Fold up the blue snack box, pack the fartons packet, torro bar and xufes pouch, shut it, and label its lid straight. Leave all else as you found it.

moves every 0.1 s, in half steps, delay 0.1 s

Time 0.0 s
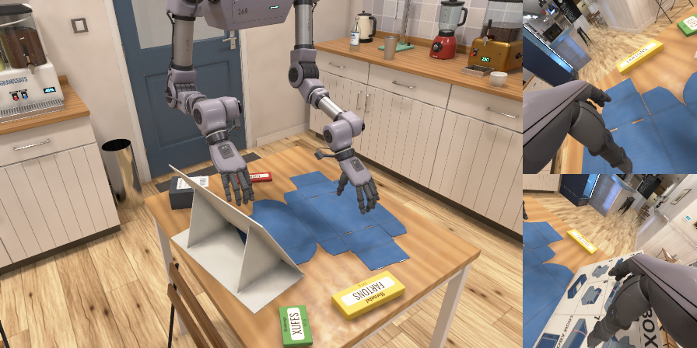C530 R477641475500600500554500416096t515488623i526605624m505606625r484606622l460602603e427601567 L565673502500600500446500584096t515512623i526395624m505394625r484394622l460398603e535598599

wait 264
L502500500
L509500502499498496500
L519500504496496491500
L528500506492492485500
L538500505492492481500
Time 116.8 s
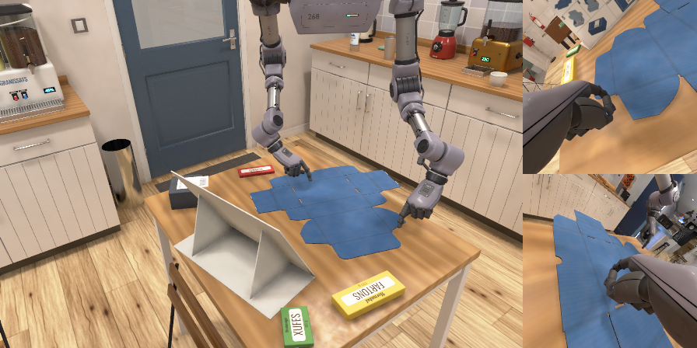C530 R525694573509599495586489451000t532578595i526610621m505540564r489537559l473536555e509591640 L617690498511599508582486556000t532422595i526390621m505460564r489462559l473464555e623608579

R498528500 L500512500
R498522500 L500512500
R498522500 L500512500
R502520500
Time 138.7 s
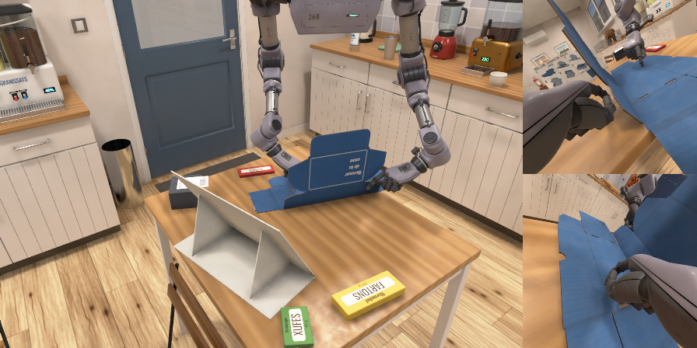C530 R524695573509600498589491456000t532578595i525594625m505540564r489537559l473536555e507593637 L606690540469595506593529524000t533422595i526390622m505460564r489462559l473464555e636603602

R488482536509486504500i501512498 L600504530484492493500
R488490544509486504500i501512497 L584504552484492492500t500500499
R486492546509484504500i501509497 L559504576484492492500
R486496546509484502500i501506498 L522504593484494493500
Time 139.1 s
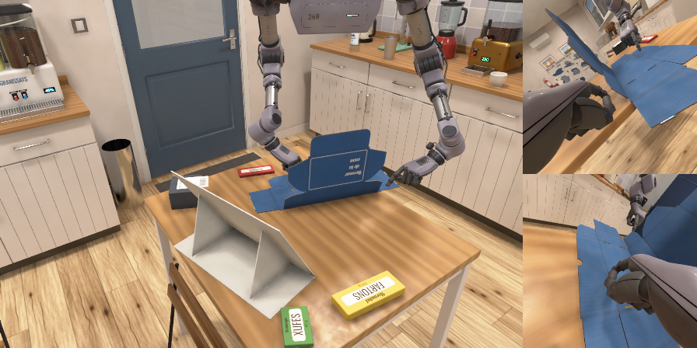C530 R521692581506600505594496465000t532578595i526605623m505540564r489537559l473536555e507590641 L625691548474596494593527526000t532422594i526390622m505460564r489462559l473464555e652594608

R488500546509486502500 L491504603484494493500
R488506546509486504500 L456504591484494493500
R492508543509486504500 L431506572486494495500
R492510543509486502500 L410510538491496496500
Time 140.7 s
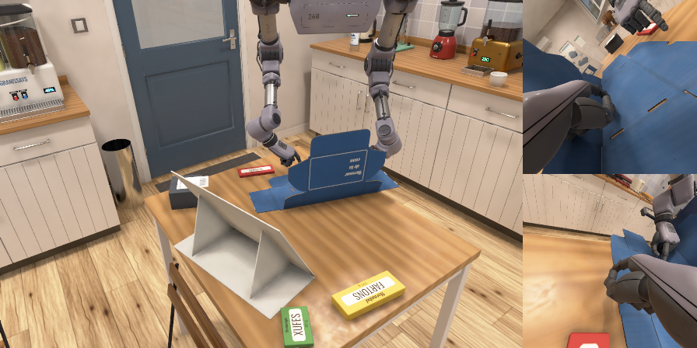C530 R518693598500599517599503484000t532578595i526610622m505540564r489537559l473536555e506588644 L578697555480596479593525528000t533422594i526390622m505460564r489462559l473464555e610598624

R498506500 L495524503
R496508501 L494528501
R496508501 L498524499
R496508501 L500522500
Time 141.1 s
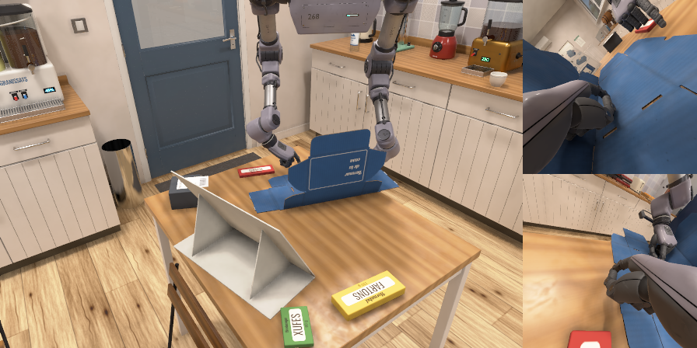C530 R517694598500599517599503484000t532578595i526610622m505540564r489537559l473536555e506588644 L577701555480596479593526528000t533422594i527389621m505460564r489462559l473464555e610599622

R498508500 L502524501
R496506501 L498522500
Li499507503
L494514501i499508503
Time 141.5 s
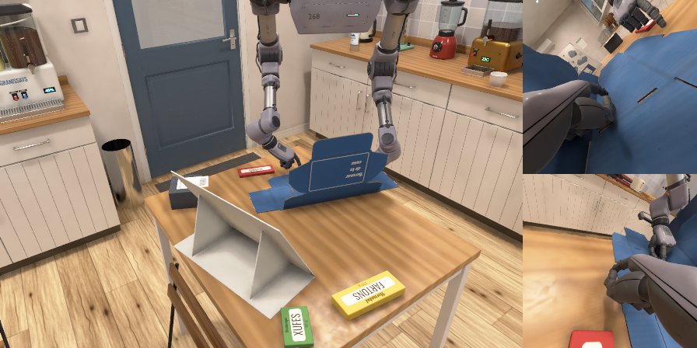C530 R517696598500599517599502484000t532578595i526610622m505540564r489537559l473536555e505589643 L578703555477595478592528527000t533422594i527382618m505460564r489462559l473464555e612600619

Lt500500501i499509503
hold
Li499510504
R496498501 Li499511505
hold
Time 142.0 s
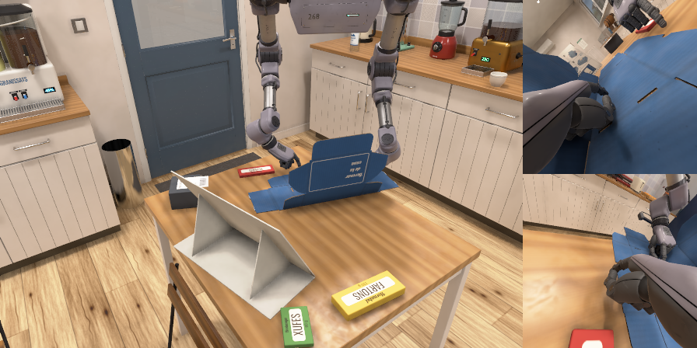C530 R517696598500599517599503484000t532578595i526610622m505540564r489537559l473536555e505589643 L578703555477595478592529527000t533421594i527383617m505460564r489462559l473464555e612601619

Lt500501502i499512506
Li499513506
Li499514506
Lt500501501i498515506
R497504497 Li498516506
R496512491 Lt500501500i498517506
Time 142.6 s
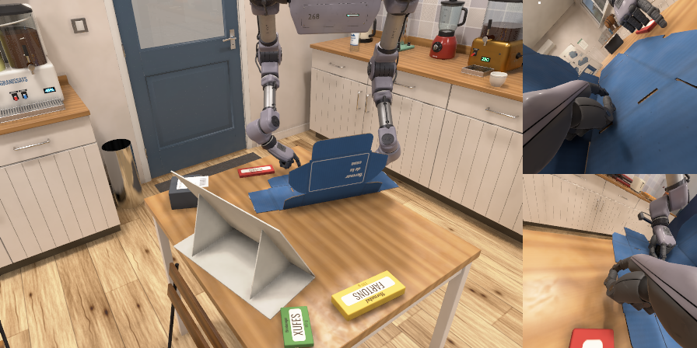C530 R517696598500599517599503484000t532578595i526610622m505540564r489537559l473536555e505589643 L578703555476595478592529527000t533422595i527384619m505460564r489462559l473464555e612601619

R496514484 Li498518506
R502510481 Li498519506
R504502481 Li498520506
R505502476 Lt500499499i498520506
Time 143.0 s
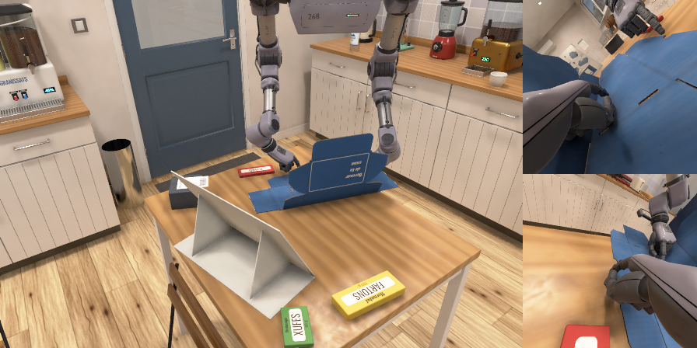C530 R517698595501599517599502484000t532578595i526610621m505540564r489537559l473536555e505591640 L577703555476595478592530527000t533423595i527385619m505460564r489462559l473464555e612601619

R504502483491500498500
R502504489476502493500 Li498520506
R499506494463504492500i500502499 Li498521506
R499506496459504493500 Li498521507
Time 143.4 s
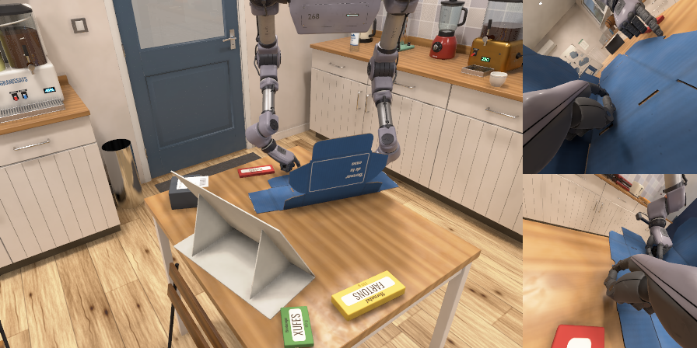C530 R517698594504600507599497485000t532578595i526608622m505540564r489537559l473536555e504591640 L577703555476594478591530528000t533422594i527386620m505460564r489462559l473464555e612601619

R499506496461504491500i500503498 Li498522507
R499506494462502488500 Li498522507
R498504492462502486500i500504498 Li498523506
R501502494463500484500i500503499 Li498523506
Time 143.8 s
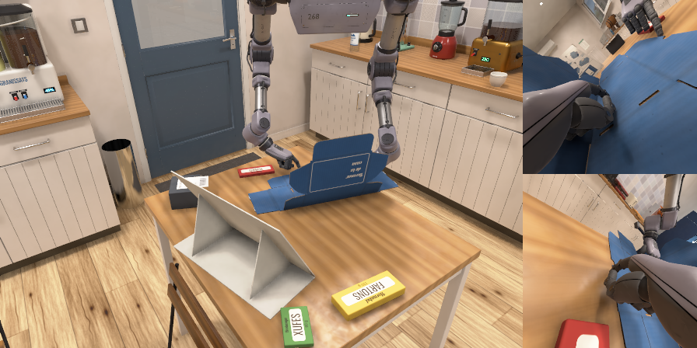C530 R517699593512598481598486487000t532578595i526608621m505540564r489537559l473536555e496588645 L577702555475594478591530528000t533422594i527387620m505460564r489462559l473464555e612601619

R500498492467500483500i500503499
R502492489474500484500 Li498523506
R503482485483498488500i500504499 Li498524506
R504474481492498492500
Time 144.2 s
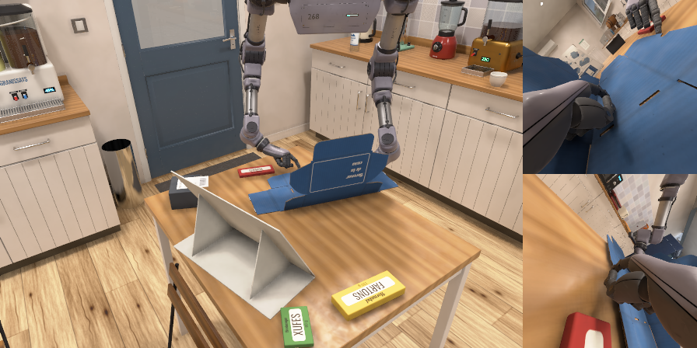C530 R517698592522590462596473493000t532578595i526607622m505540564r489537559l473536555e488588643 L577702554475594478591530528000t533422594i527388621m505460564r489462559l473464555e612601619

R507466476501500494500
R510462471507502494500i501506498 Li498525506
R511458460514502497500i501507498
R515458449520502499500i501507498
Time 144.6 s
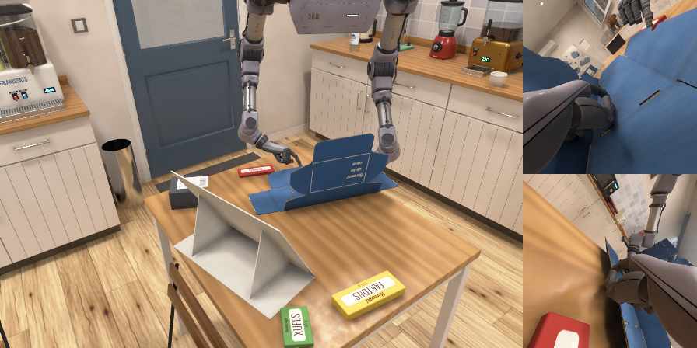C530 R518692589526590464595470495000t532578595i526607622m505540564r489537559l473536555e486586645 L577702554475594478591530528000t533422594i527388621m505460564r489462559l473464555e612601619

R518462438529502501500i501507498 Li497525505
R521470425536502504500i501506498
R522482419528500504500 Li497526505
R520502428509498502500i501505498
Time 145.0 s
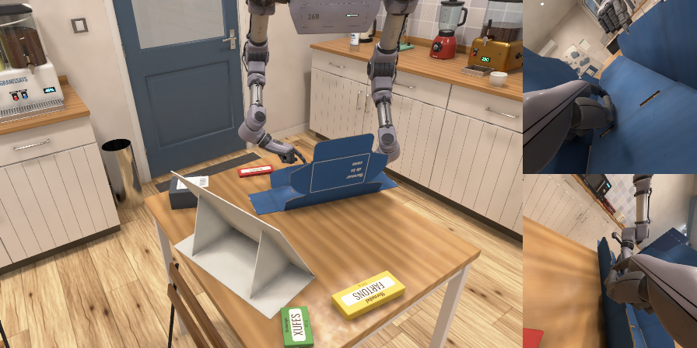C530 R521685577525595484596473491000t532578595i527614620m505540564r489537559l473536555e492589643 L577702554475594478591531528000t533422594i527389621m505460564r489462559l473464555e612601619

R516518439496498501500
R515526443i500502499
R516532447i500499500 Li497526506
R513540452
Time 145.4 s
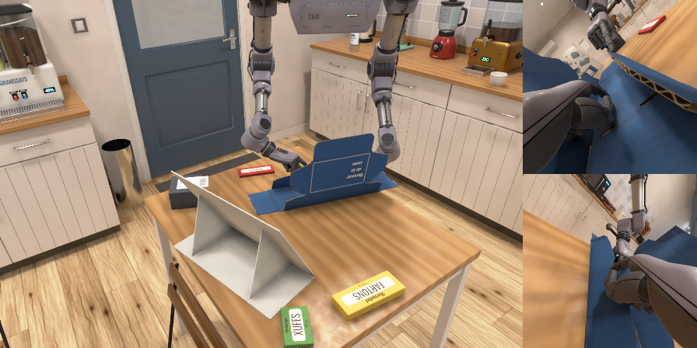C530 R524688565525595484596473493000t532578595i527618618m505540564r489537559l473536555e497596633 L576702554475594478591531528000t533422594i527389621m505460564r489462559l473464555e612601619

R510536465i500496501
R506520482 Li497527506
R506510490i500495502
Ri499491504
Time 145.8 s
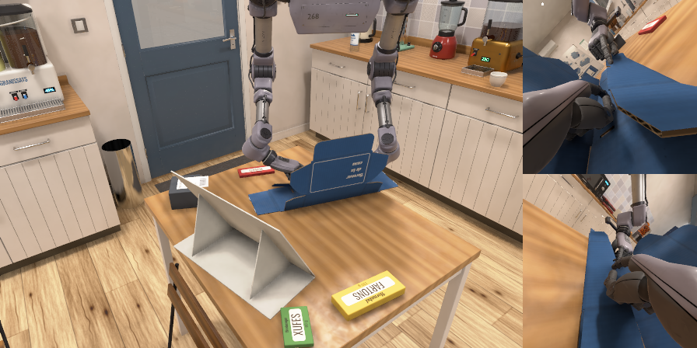C530 R525693560527595484596471494000t532578595i528621616m505540564r489537559l473536555e498600625 L576702554475594478591531528000t533422594i526390621m505460564r489462559l473464555e612600619

Ri499489505
Ri499488505
Ri499487506
Ri499486506
Ri498485506
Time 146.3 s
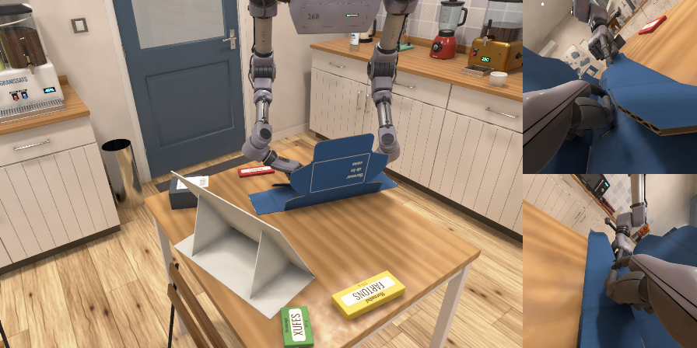C530 R525693560528595484595471494000t532578595i527620616m505540564r489537559l473536555e498601624 L576702554475594478591531528000t533422594i526390621m505460564r489462559l473464555e612601619

Ri498484507 Li497527505
R499498504502502508500i498483507
R494480526501498506500i498482507
R485472551503496505500i498482506
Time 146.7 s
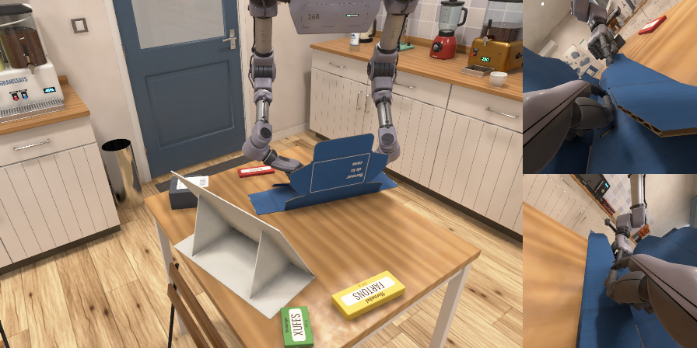C530 R525692561528595485596471495000t532578595i527614619m505540564r489537559l473536555e498600625 L577702554475594478591531528000t533422594i527389621m505460564r489462559l473464555e612601619

R479476567505494503500i499485504
R475488570504492501500
R469504569504490501500i499494502
R472510554i501507499
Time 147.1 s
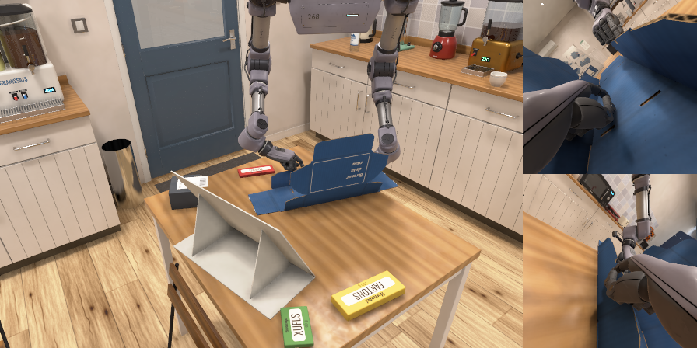C530 R521688574528595488596472500000t532578595i525596625m505540564r489537559l473536555e494595634 L576702554475594478591531528000t533422594i526390621m505460564r489462559l473464555e612601619

R484508528i501511498
R496506507502498500500i501510497r500500499
Ri501508497
R500502500500500500500 Li497528505
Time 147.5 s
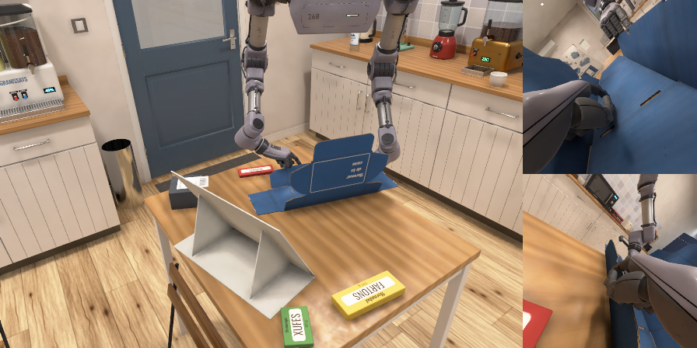C530 R518689579528595490596472502000t532578595i526606623m505540564r489538559l473536555e490593636 L576702554475594478591531528000t533422594i526389621m505460564r489462559l473464555e612601619

hold
hold
Rr500499500
R479506499504494499500 L507506519506496490500
R440516498507486496500m500501500 L507478537513486495500
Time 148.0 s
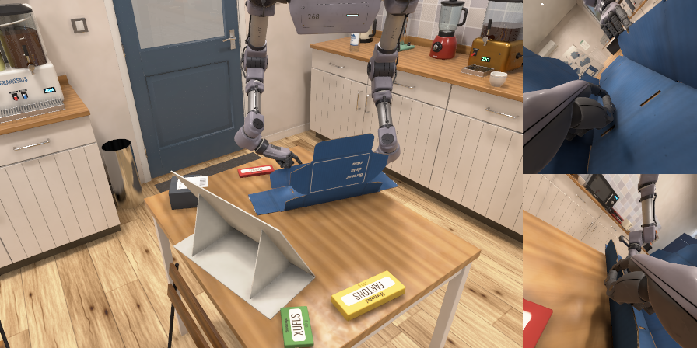C530 R518689579528596490596472502000t532578595i526610621m505540564r489538558l473536555e490593636 L576702554475594478591531528000t533422594i526390621m505460564r489462559l473464555e612601619

R407524487509478496500 L513470563518478498500
R400528476511476495500 L523486581519476502500i498518502
R403530461511476495500 L526506568514480505500i500496500
R406534457511476495500m500499500 L519522537507490503500i502484498
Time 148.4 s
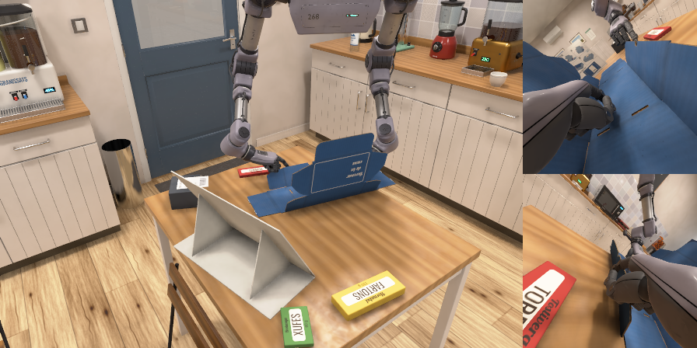C530 R503693577531595499594469513000t532578595i526610621m505541564r489537558l473536555e478597625 L579698565476596485586528542000t533422595i524416626m505460564r489462559l473464555e613595630

R426526464507480496500 L506532509i502481497
R460512479 L498540500i501486497
L498536500i501492498
R499502502502500501500r500501500 Li501493498
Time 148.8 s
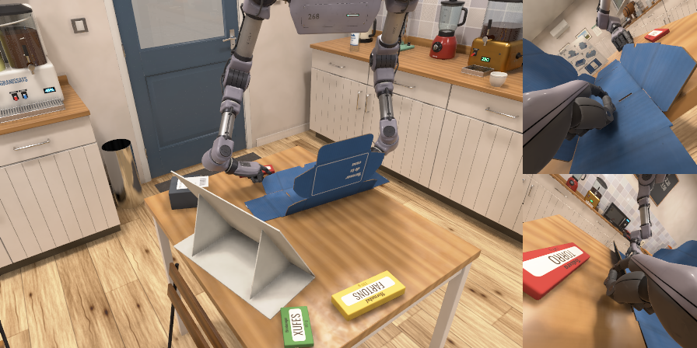C530 R489697571534594507591466523000t532578595i526610621m505540564r489537558l473536555e472601607 L581702570474596486583530547000t533422594i526392622m505460564r489462559l473464555e616595629

hold
hold
hold
Rr500500501 Lt500501501i499505502
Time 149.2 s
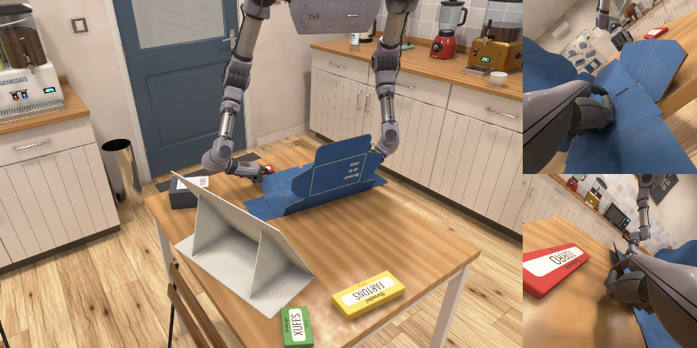C530 R488698571533594508591466523000t532578595i526610621m505540564r489538558l473536555e472602607 L582704570473595486583531547000t533421593i527381618m505460564r489462559l473464555e617596627

R499496494501508504500 L496504499i499507503
R499486486504522509500 L496490499t500502502
R497478478505534513500m500501501 L496478499t500501501i499507503
R496474474505538513500 L498470500i499507503
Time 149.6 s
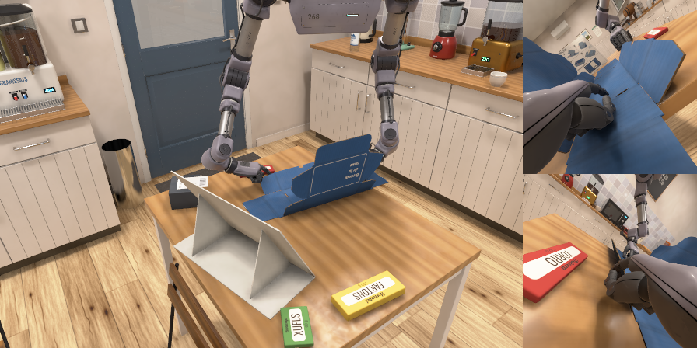C530 R488696570531595507593468517000t532578595i526610621m505540564r489538559l473536555e471601610 L581703570474595486583530547000t533422594i527384619m505460564r489462559l473464555e617595628

R498476474505538511500 L498476500
R498476474505538513500 L500486500i500501501
R496478474503538514500m500500499
R494480475503538514500
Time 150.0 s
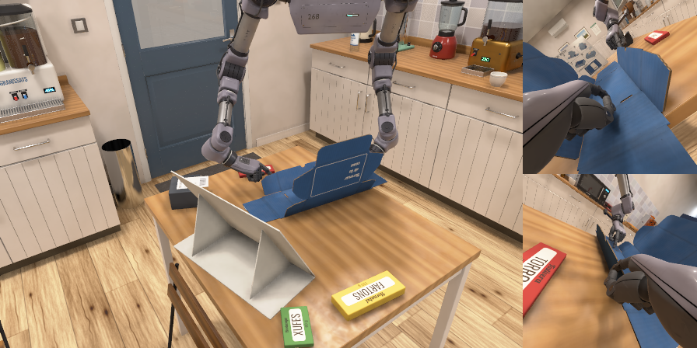C530 R487691564523597504597477489000t532578595i526610621m505541565r489538559l473536555e467596618 L581698570476596487584528547000t533422595i526390622m505460564r489462559l473464555e615593632

R490484474503538514500
R485488471505538513500
R480492468505538513500
R473496463503540514500
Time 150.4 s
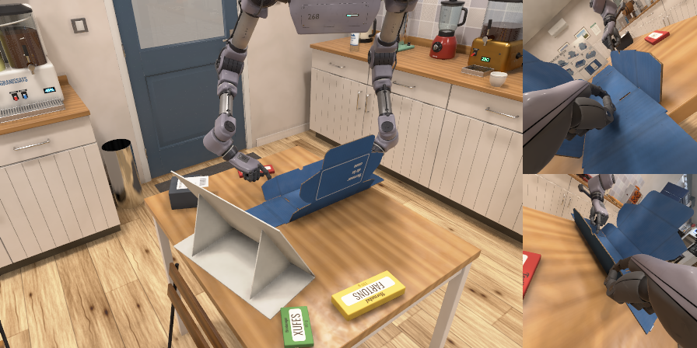C530 R485688559515599502592487463000t532578595i526610621m505541564r489538559l473536555e466593625 L581698570476596487584528547000t533422595i526390622m505460564r489462559l473464555e615593632

R464502461503538514500
R458508461505538513500
R453510458506538515500
R451512458504538516500
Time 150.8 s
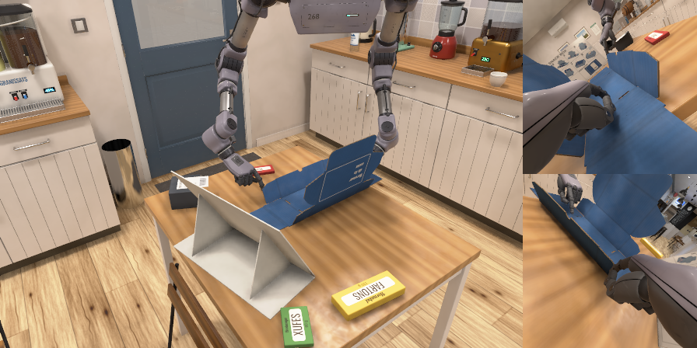C530 R478688551506600503579497439000t532578595i526610621m505541564r489538559l473536555e466592625 L581698570476596487584528547000t533422595i526390622m505460564r489462559l473464555e615593632

R453514460504538516500
R451514458506538515500
R464518467505528511500
R482526484501514506500
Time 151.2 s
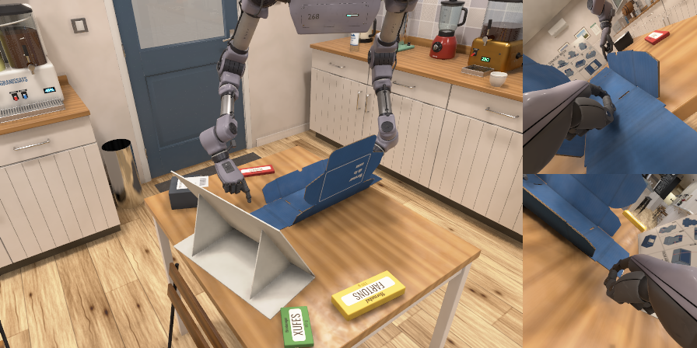C530 R468690542498600507560507420000t532578595i526610621m505541564r489538559l473536555e468595622 L581698570476596486584528547000t533422595i526390622m505460564r489462559l473464555e615593632

R500530500
R507528504
R505518503499500502500
hold
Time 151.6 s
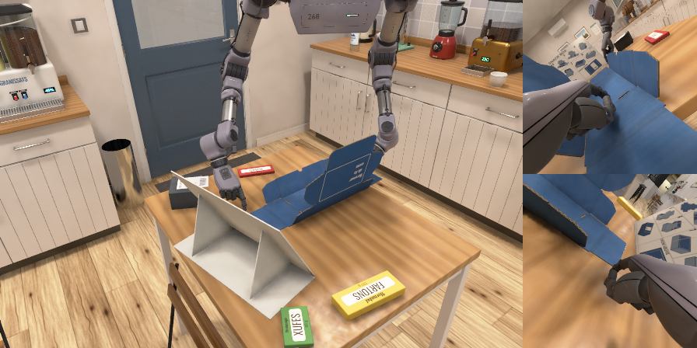C530 R466696541496600507554508416000t532578595i526610621m505541564r489538559l473536555e470597618 L581698570476596487584528547000t533422595i526390622m505460564r489462559l473464555e615593632

hold
hold
hold
R507502503
R512502505
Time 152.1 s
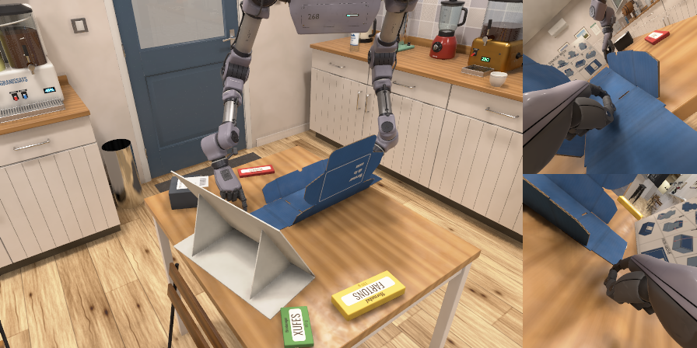C530 R466696541495600507554508416000t532578595i526610621m505541564r489538559l473536555e471598618 L581698570476596487584528547000t533422595i526390622m505460564r489462559l473464555e615593632

R513502520
R510502533 L500500500
R508500541
R510500541
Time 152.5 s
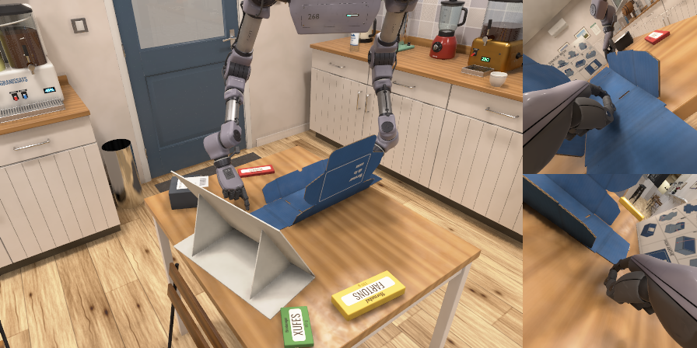C530 R468697544495600507554508416000t532578595i527611621m505541564r489538559l473536555e473597621 L581698570476596487584528547000t533422595i526390622m505460564r489462559l473464555e615593632

R509502539
R509502539
R507500539
R507496537
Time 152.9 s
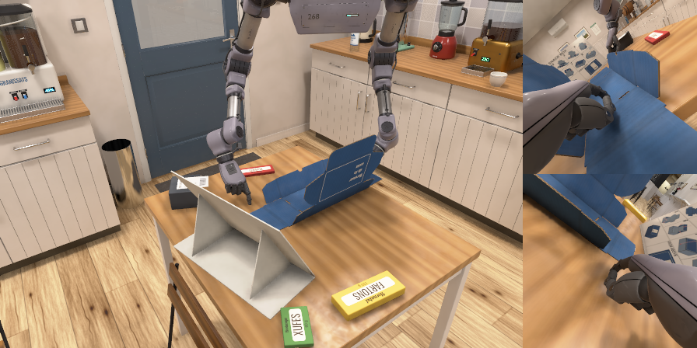C530 R470697552495600507554508416000t532578595i527611621m505541564r489538559l473536555e473594627 L581698570476596487584528547000t533422595i526390622m505460564r489462559l473464555e615593632

R499476523
R493456506
R491464498
hold
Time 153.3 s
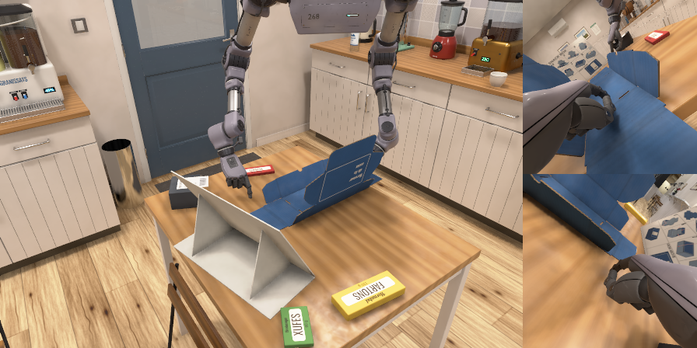C530 R470692557495600507554508416000t532578595i526610621m505541564r489538559l473536555e471590633 L581698570476596487584528547000t533422595i526390622m505460564r489462559l473464555e615593632

hold
R500500500
R498500492 L498498500
R502500456502504500500 L500482500
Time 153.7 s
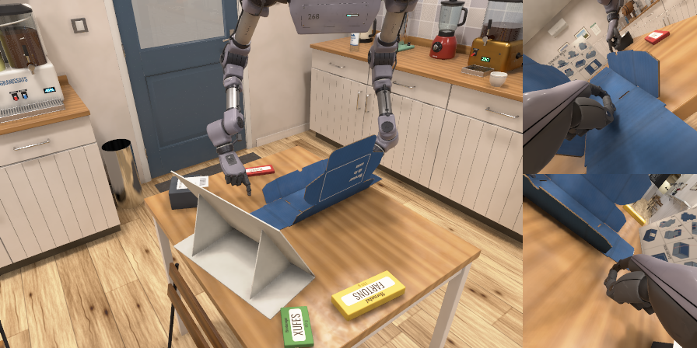C530 R470690557495600507554508416000t532578595i526610621m505541564r489538559l473536555e470589634 L581698570476596487584528547000t533422595i526390622m505460564r489462559l473464555e615593632

R506502412502508500500 L500462500
R508502387502510501500 L500452500
R508502385500510502500 L499452502
R508502387500510502500 L496454507
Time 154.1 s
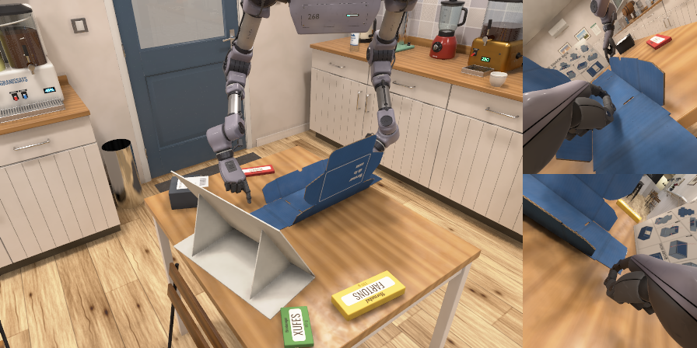C530 R470691543496600508550509414000t532578595i526610621m505541564r489538559l473536555e474596624 L581692570476596486584528547000t533422595i526390622m505460564r489462559l473464555e614590636

R509504397500508502500 L494454510
R507514433500506502500 L492454510
R505524478 L491458512
R505528505 L493474512
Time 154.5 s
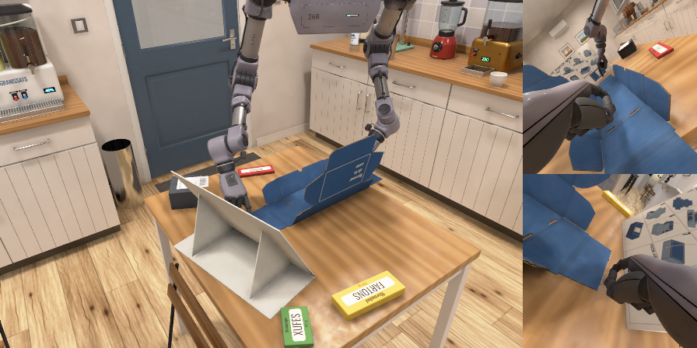C530 R472692522495599509545510411000t532578595i526610621m505541564r489538559l473536555e480604608 L580682572476596486584528547000t533422595i526390622m505460564r489462559l473464555e612584643

R506522507500500500500
hold
R500504500
hold
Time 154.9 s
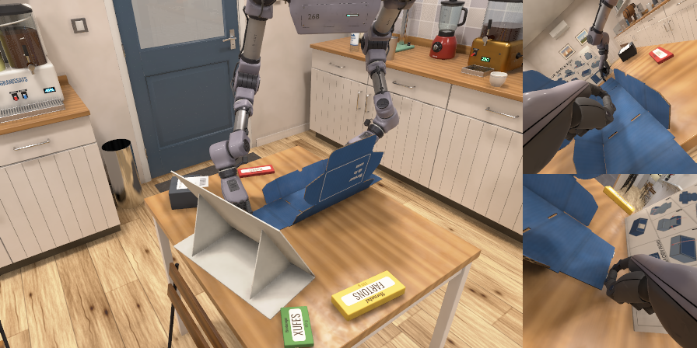C530 R473696523495599509545510411000t532578595i526610621m505541564r489538559l473536555e482605606 L579679573476596486584528547000t533422595i526390622m505460564r489462559l473464555e610582645

hold
R505502505
R509502510
R504502526
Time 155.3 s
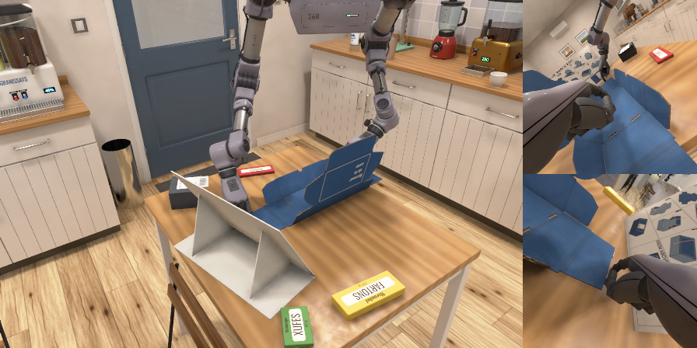C530 R473696523495599509545510411000t532578595i526610621m505541564r489538559l473536555e482605606 L579679573476596487584528547000t533422595i526390622m505460564r489462559l473464555e610582645

R497502540
R493502549
R493500551
R493500551
